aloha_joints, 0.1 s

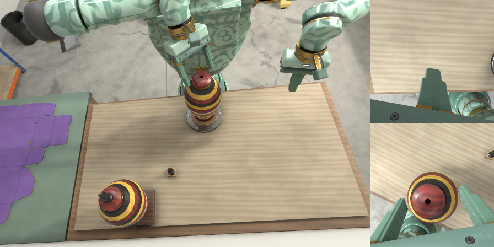R joints 130 27 -87 126 128 -92 94, 364 -19 1160, 33 23 -92, 58 -82 0, 78. L joints 126 65 -102 130 135 -106 83, 392 262 1080, 14 -3 -99, -25 -97 -1, 0. Torso joints 316. Base. Camera 771 -21 1679, -43 -8 -90, 5 99 -11
[2.199, 1.135, -1.789, 2.262, 2.349, -1.859, 1.446, 0.00, 2.261, 0.463, -1.525, 2.196, 2.240, -1.608, 1.648, 0.71, 0.316, 0.000, 0.000, 0.000]

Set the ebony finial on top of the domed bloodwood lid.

[2.200, 1.135, -1.789, 2.263, 2.350, -1.859, 1.448, 0.00, 2.214, 0.478, -1.548, 2.065, 2.241, -1.643, 1.533, 0.71, 0.316, 0.000, 0.000, 0.000]
